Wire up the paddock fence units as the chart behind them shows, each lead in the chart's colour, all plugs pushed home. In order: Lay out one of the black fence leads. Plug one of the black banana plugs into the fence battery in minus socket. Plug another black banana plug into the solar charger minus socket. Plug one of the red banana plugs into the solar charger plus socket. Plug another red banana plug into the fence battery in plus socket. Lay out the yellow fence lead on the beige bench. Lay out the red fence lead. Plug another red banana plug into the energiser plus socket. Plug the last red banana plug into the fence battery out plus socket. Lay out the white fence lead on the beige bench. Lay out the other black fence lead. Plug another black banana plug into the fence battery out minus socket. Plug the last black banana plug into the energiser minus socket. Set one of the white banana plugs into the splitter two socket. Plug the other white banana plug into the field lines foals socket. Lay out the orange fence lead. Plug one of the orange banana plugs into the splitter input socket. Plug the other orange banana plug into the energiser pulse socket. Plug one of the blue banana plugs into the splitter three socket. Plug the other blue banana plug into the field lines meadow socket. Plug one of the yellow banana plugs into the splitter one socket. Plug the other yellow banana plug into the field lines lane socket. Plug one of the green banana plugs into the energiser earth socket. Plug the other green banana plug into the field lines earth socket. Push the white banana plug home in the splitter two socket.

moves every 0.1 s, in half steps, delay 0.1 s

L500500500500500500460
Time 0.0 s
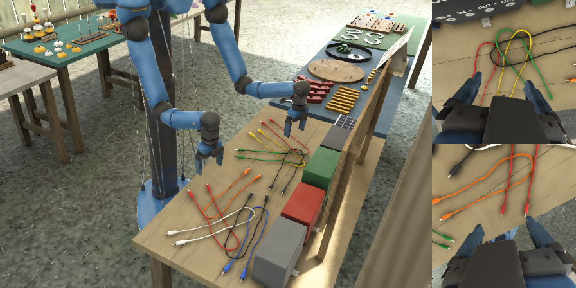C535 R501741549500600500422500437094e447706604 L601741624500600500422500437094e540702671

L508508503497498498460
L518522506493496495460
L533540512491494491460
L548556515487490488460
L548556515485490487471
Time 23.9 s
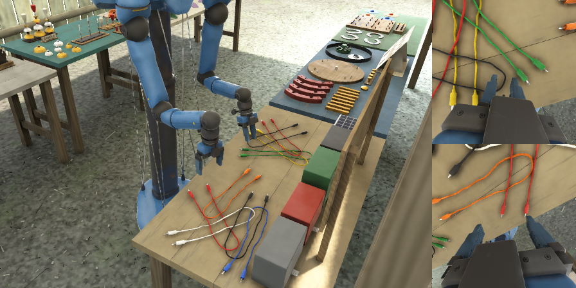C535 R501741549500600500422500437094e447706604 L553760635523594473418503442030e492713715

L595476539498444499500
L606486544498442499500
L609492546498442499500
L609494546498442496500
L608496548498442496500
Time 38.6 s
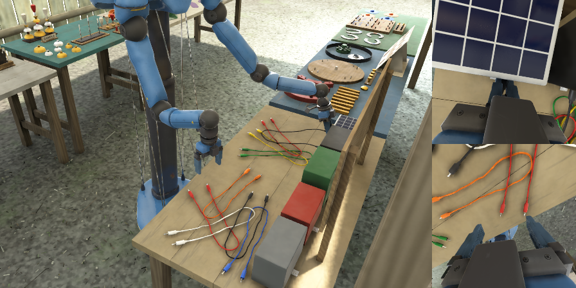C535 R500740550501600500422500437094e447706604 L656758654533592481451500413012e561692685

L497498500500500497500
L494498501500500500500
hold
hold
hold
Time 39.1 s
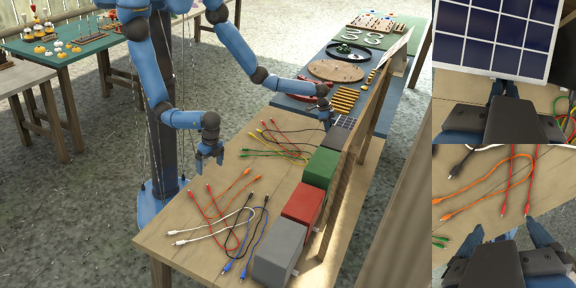C535 R501741549500600500422500437094e447706604 L656758654534592481451500413012e559694685

L497498498500502500518
L496498499
hold
hold
L499496502500498500500
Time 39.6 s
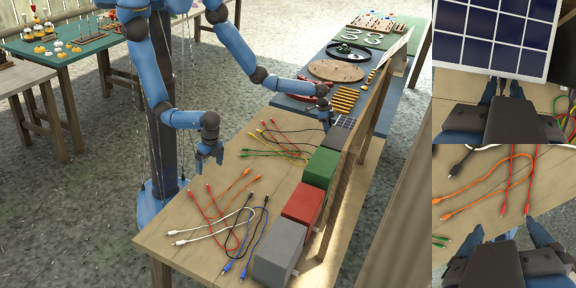C535 R501741549500600500422500437094e447706604 L656758654534592481450500413030e559695685

L497478505500490500500
L488460513498480499500
L467458543498464499500
L448468573500448500500
L434482595500438500500
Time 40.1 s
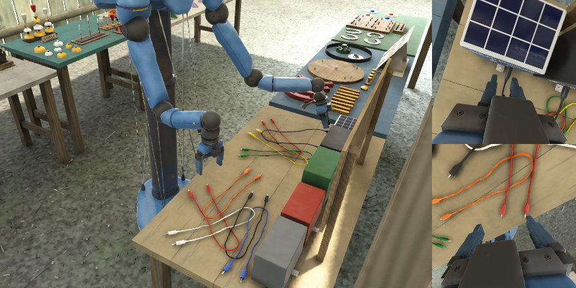C535 R501741549500600500422500437094e447706604 L651751661537592488470500405030e553699687

L429494606500436500500
L426500610500434500500
L426502610500434500500
L425502608502434501500
L425502608502436501500
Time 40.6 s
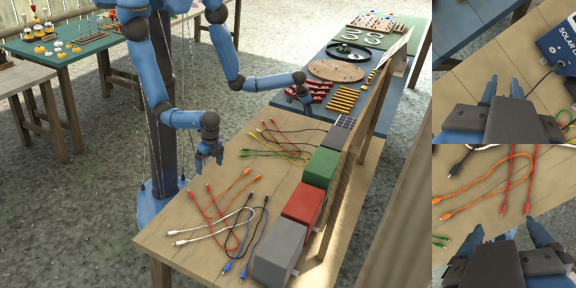C535 R501741549500600500422500437094e447706604 L631749689538592511529499404030e533710695

L422504609502436501500
L422506609502436501500
L423506607500434500500
L422506606501434498500
L420506608502436501500
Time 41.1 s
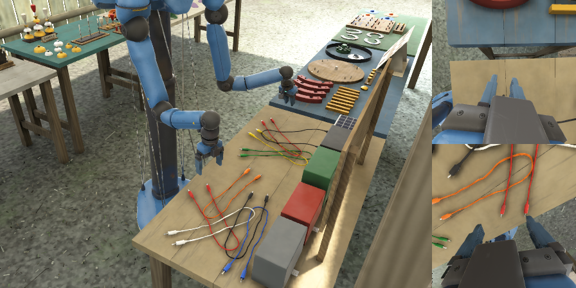C535 R501741549500600500422500437094e447706604 L610750718525592530579499438030e519714700

L420508605502436501500
L420508605502434501500
L420508605502434501500
L419510602502436501500
L419510602502436501500
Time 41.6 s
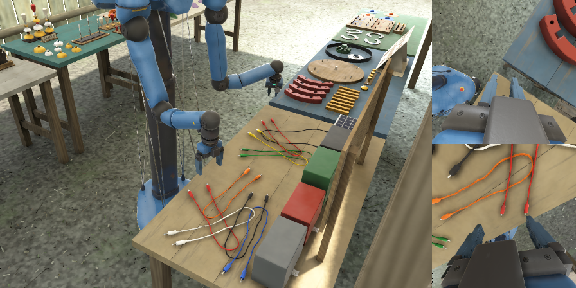C535 R501741549500600500422500437094e447706604 L589752746503592540600499494030e512715702

L419510602502436501500
L423508597502438501500
L435508581502448501500
L450506563502460501500
L472504536502478501500
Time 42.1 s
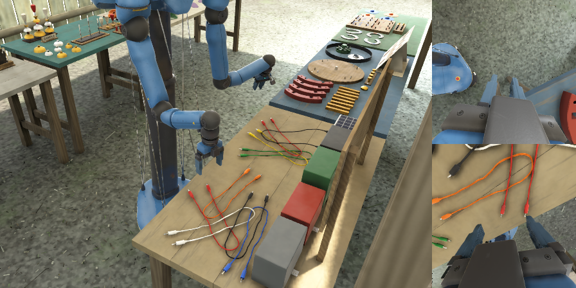C535 R501740549500600500422500437094e447706604 L568755772481592535587500549030e514714707

L489500512502492501500
hold
L501500498500500500500
B500500499
L502500501 B503498491
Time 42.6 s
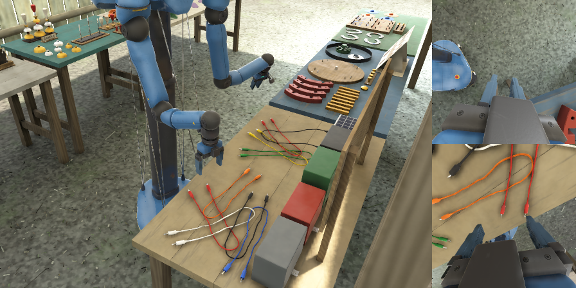C535 R500741549500600500422500437094e447706604 L567755773479591535585500552030e515714708

B507494477
B512489461
B515485448
B518483438
B519481433
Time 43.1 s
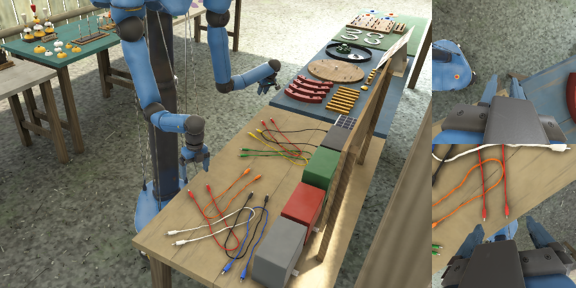C535 R482740537500600500415500448094e438706598 L578755750484591537591500540030e517714695

B519481433
B518483437
B515486445
B512489457
B508492471
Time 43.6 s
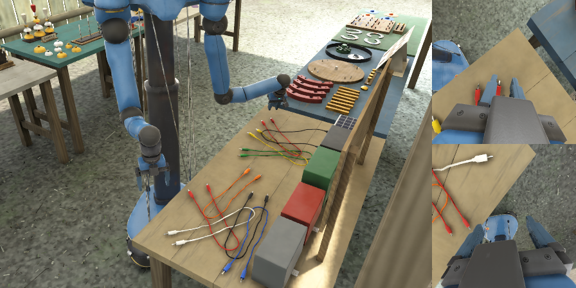C535 R445741519500600500405500469094e417706590 L588754704493591540598500518030e516714664

B503497487
hold
hold
hold
hold
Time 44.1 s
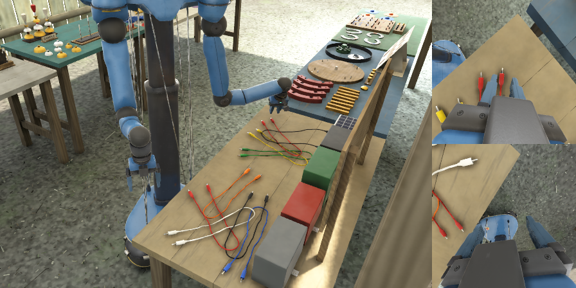C535 R439740518500600500404500473094e412706589 L589755698494591540599500515030e514714658

hold
hold
hold
hold
hold
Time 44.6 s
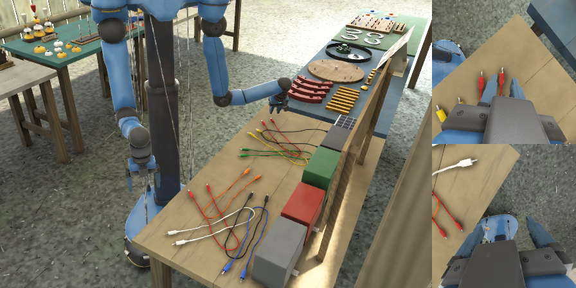C535 R439741517500600500404500473094e412706589 L588755698494591540599500514030e514714658

L499520502500496500500
L498540499500492500500
L497550498500490500500
L498550499500490500500
L500546500
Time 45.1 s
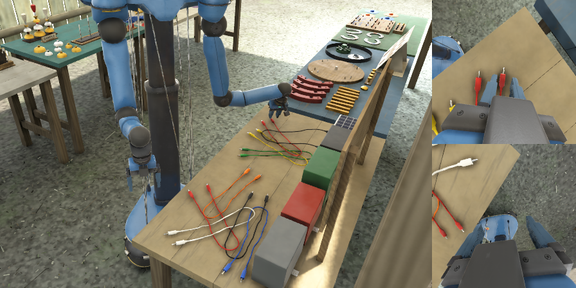C535 R439741518500600500404500473094e412706589 L588765698491591540598500521030e515714658

L500536500500498500470
L500518500
hold
hold
hold
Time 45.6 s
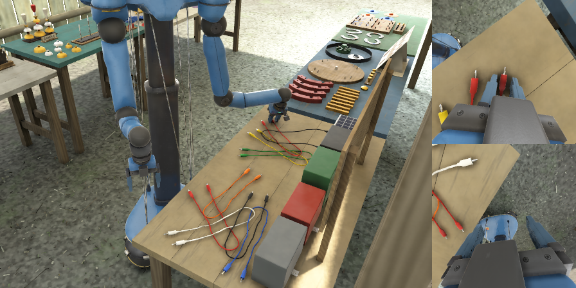C535 R439741518500600500404500473094e412706589 L588769698491591540597500522030e515714658

hold
hold
L499504502
hold
hold
L499482502500506500500
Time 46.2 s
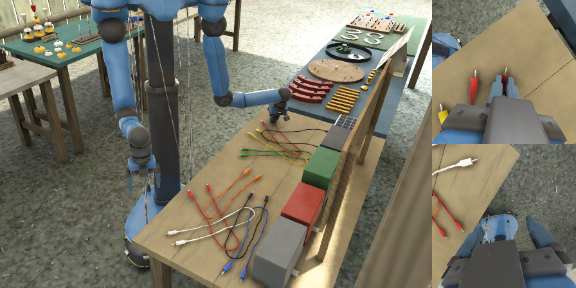C535 R439741518500600500404500473094e412706589 L588769698491591540597500522012e515714658

L502458501500512500500
L515434496500526500500
L529424491499540502500
L548440485499554502500
L562464478500564500500
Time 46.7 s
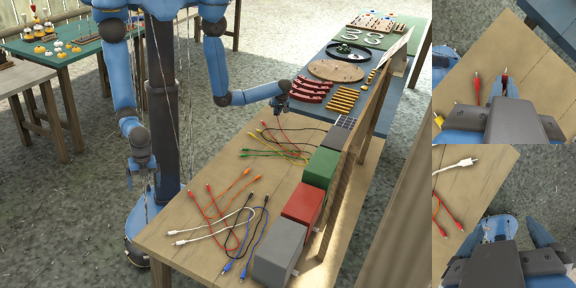C535 R439741518500600500404500473094e412706589 L593755696501592540600500498012e514714658

L570484474500566500500
L573496474500568500500
L573500474498568499500
L571498472498568499500
L570498471498568499500
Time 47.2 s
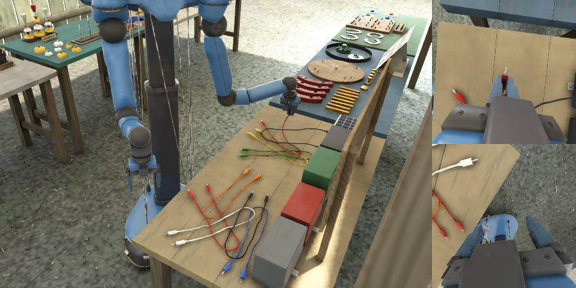C535 R439741518500600500404500473094e412706589 L612752689524592532579500439012e519713658

L569498468500568500500
L568498470500568500500
L568498470500568500500
L567498469500568500500
L567498469500568500500
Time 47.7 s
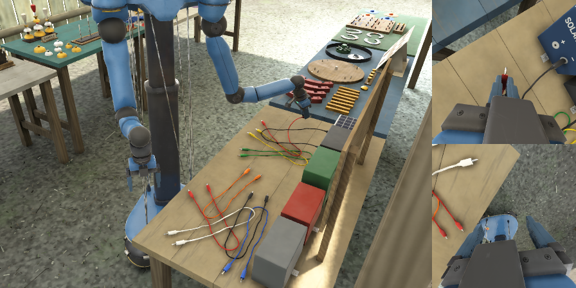C535 R439741518500600500404500473094e412706589 L631752681538592511526500403012e530710660

L565498468499568502500
L565500468499566502500
L565510468500562500500
L563522467500558500500
L551528470500542500500
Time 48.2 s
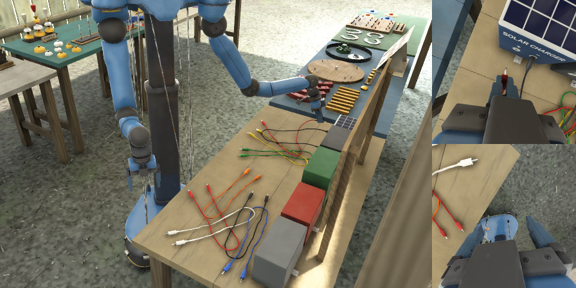C535 R439741518500600500404500473094e412706589 L649753672536592486465500406012e547702664

L535528478500524500500
L517518490
L504504498501502498500
hold
hold
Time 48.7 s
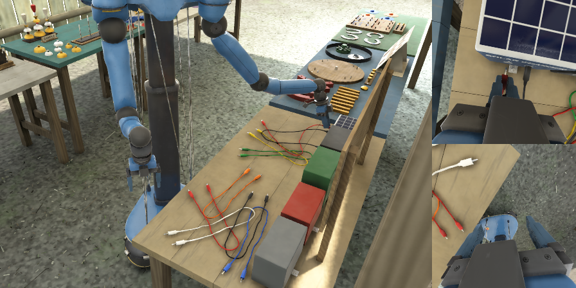C535 R439741518500600500404500473094e412706589 L656758668534592481451500413012e558694665

L500500500
hold
L501500498
L503500495
L506500495499500502500
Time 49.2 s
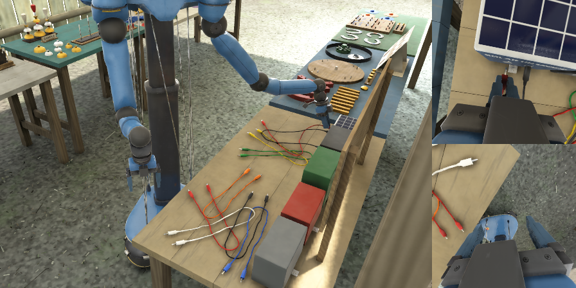C535 R439741518500600500404500473094e412706589 L656758668534592481451500413012e558694665

L508500496
L510500493
L514500490
L520498490
L528498485500500497500
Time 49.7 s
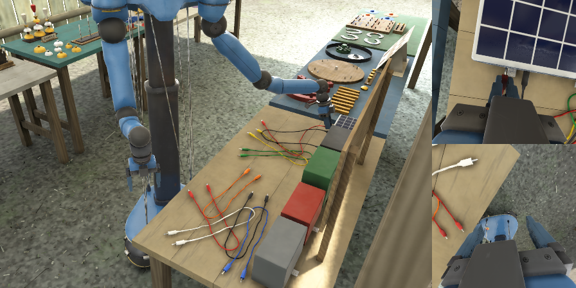C535 R439740518500600500404500473094e412706589 L659758666533593481451499413012e562691665

L536500481499500494500
L530500482496500495500
L525500486496500495500
hold
L517500493499500494500
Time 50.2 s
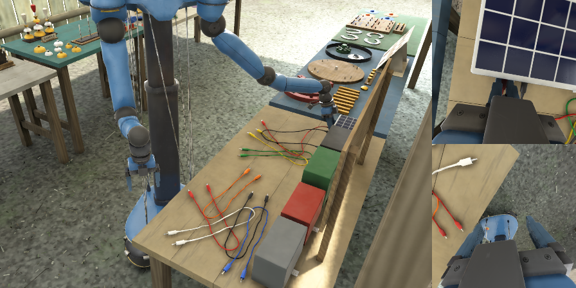C535 R438740518500600500404500473094e412706589 L662758664533592480451499413012e566687665

L503500500500500497500
L496500502501500498500
hold
hold
L498500499
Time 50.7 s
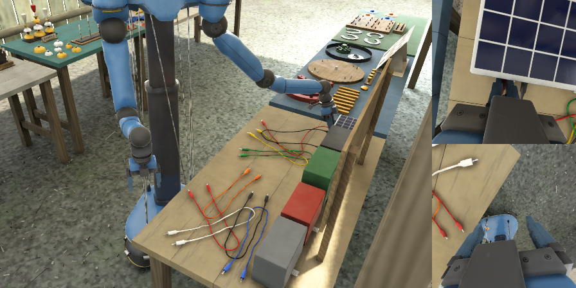C535 R439741517500600500404500473094e412706589 L662758664534592481451500413012e564689664

hold
L498500499499502502518
hold
hold
hold
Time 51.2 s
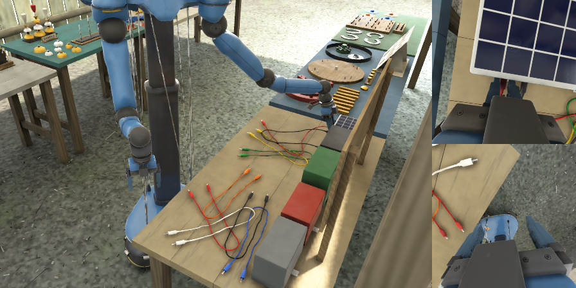C535 R439741518500600500404500473094e412706589 L662758664533592480450500413031e564689664

hold
hold
L499488502
L497470500
L489454505
L475444514
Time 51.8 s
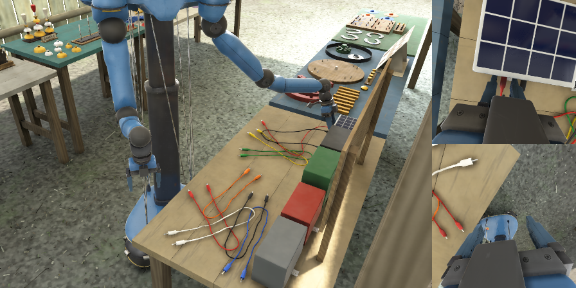C535 R439741518500600500404500473094e412706589 L661754665533592481450500413030e562691664

L466444520
L467456518
L475474514
L488490506
hold
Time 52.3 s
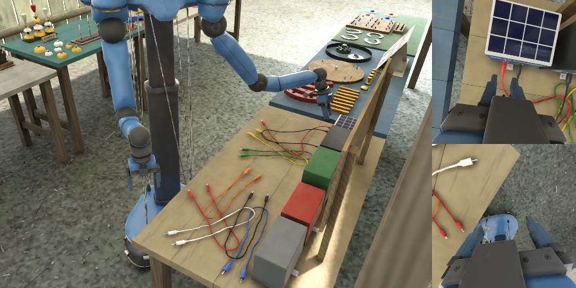C535 R439740518500600500404500473094e412706589 L654743669534592481451500413030e556696665

hold
hold
hold
L477500508500478500500
L451504517500454500500
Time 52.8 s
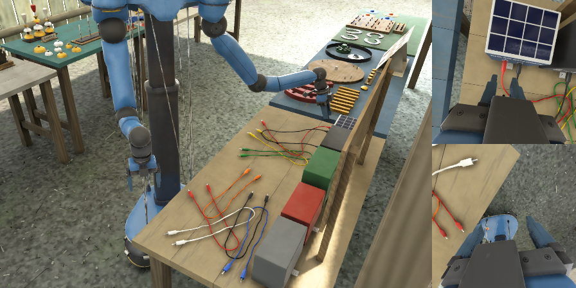C535 R439741518500600500404500473094e412706589 L654743669533592480450500413030e556696665

L430508522501440498500
L422506523501434498500
L418508525498430499500
L419510528498428499500
L419512528500428500500
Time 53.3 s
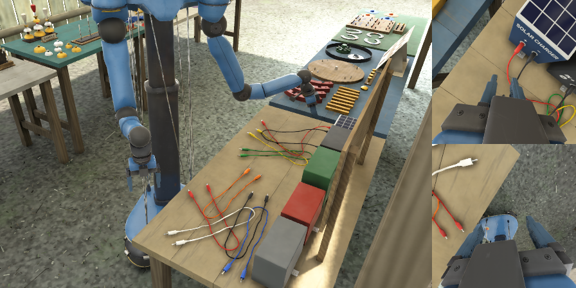C535 R439741518500600500404500473094e412706589 L633745675540592503510499401030e531710660

L418512525502428501500
L417514524500428500500
L415514525500428500500
L414514524500428500500
L412514523500428500500
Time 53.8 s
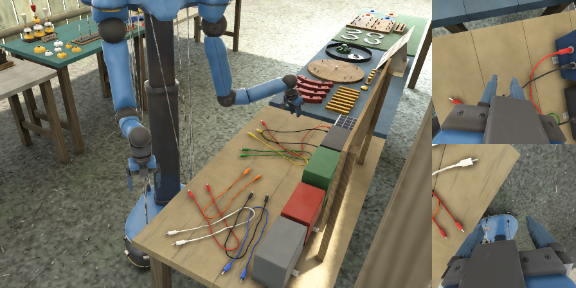C535 R439741518500600500404500473094e412706589 L613748682530592526566499425030e518713657

L412514523502428501500
L412516523502428501500
L413518522500428500500
L414516520500430500500
L422514516500438503500
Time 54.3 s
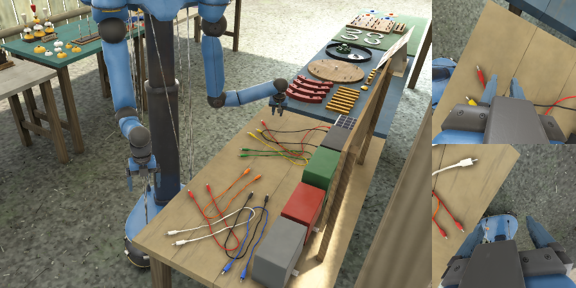C535 R439741518500600500404500473094e412706589 L589752688508591540599499483030e506715656

L436512513500448503500
L464508509500470500500
hold
L498500499
L501500498
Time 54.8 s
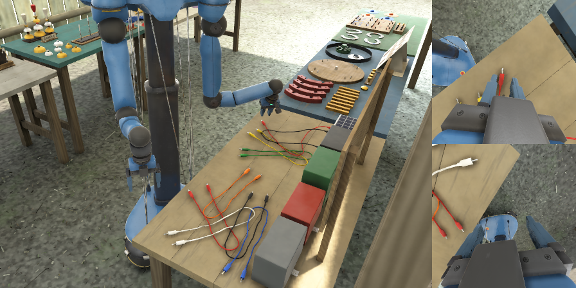C535 R439741518500600500404500473094e412706589 L575755691492591540598500521030e502715655

L500500500500500500500
hold
L500510500
L500528497
L498544496500498500500
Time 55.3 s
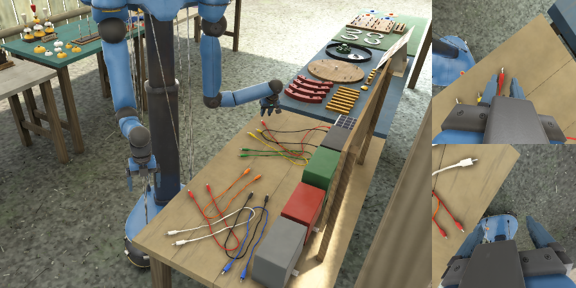C535 R439741518500600500404500473094e412706589 L575756691492591540598500521030e502715655

L497552498
L498548499
L500540500
L500526500500500500470
hold
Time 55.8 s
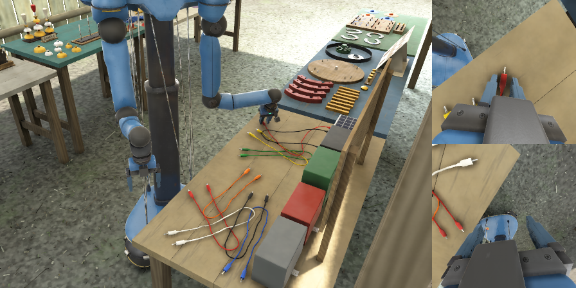C535 R439741518500600500404500473094e412706589 L575769690491591540598500522030e501715655

hold
hold
hold
L502502501
hold
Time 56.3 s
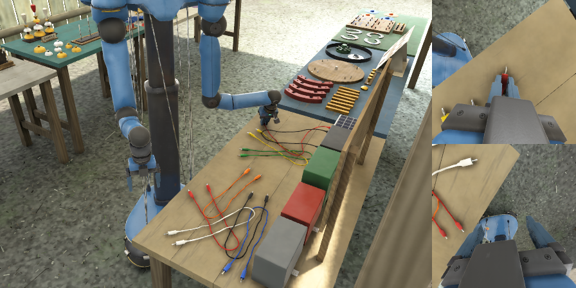C535 R439741518500600500404500473094e412706589 L574769690491591540598500522013e501715655

hold
hold
hold
L502480501500504500500
L504456501500510500500
L513434492500524500500
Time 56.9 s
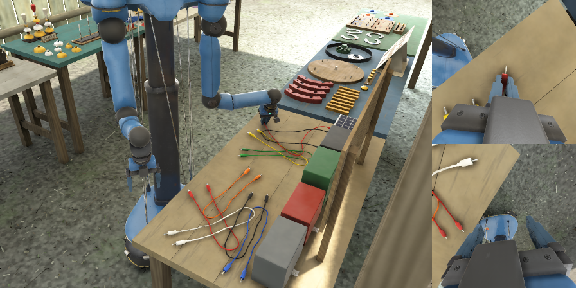C535 R439741518500600500404500473094e412706589 L575766690492591540598500519012e500715655

L525424479500540500500
L543440464500554500500
L557466452500564500500
L564486445500568500500
L566496442499568502500
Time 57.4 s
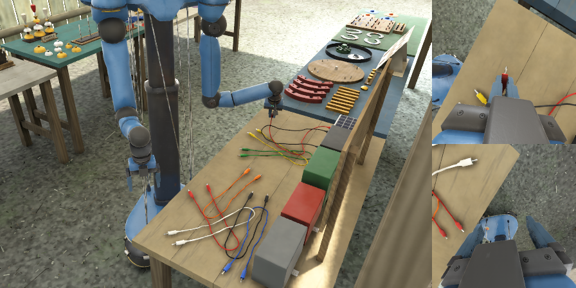C535 R439741518500600500404500473094e412706589 L585752681511591539596500473012e501715655

L565500441497568500500
L565498441498568499500
L563498439498568499500
L561498438500568500500
L561498438500568500500
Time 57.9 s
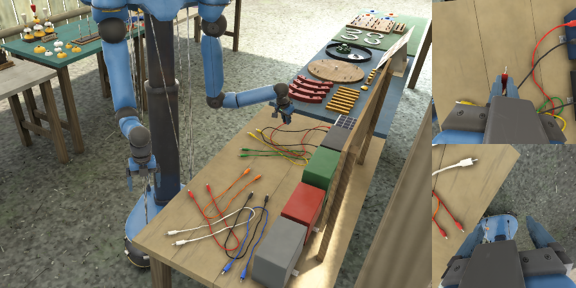C535 R439741518500600500404500473094e412706589 L605752663533592523555500417012e507715655

L561500438497568500500
L561500438497568500500
L559498439500568500500
L557498438500568500500
L557500438500568500500
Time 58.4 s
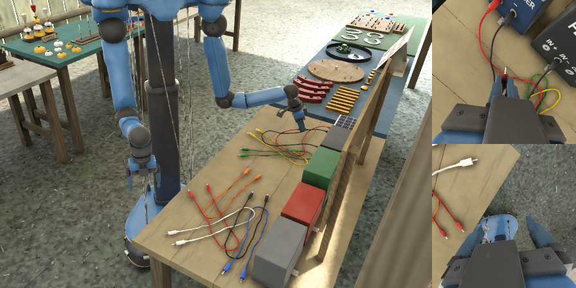C535 R439741518500600500404500473094e412706589 L621752645539592498494500400012e520713653

L559510441500564500500
L558522446500556500500
L546530459500540500500
L532530476500522500500
L515518489500510500500
